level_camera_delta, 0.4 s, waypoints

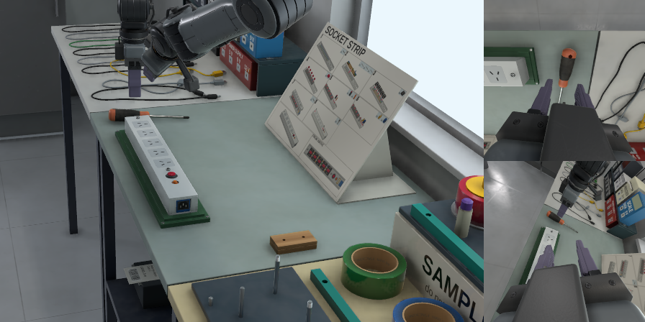R -149 556 1562, -20 59 78, 67 -50 55, 46. L -232 697 1792, 0 100 0, -16 0 99, 46. Base. Camera 786, 2 44 90, 100 -5 0

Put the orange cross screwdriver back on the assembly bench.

R500500500 L500482500 B500500500
